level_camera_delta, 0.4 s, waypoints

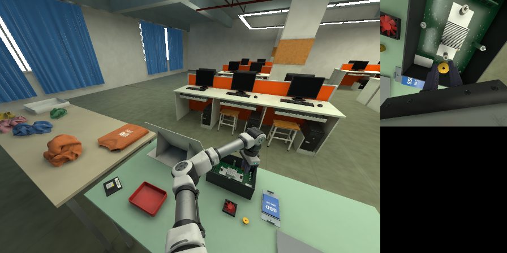R 300 556 480, 0 100 1, -8 -1 100, 22. Base. Camera 671, 0 51 86, 100 0 0

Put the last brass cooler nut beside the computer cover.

R507476417500532500478 B500500500
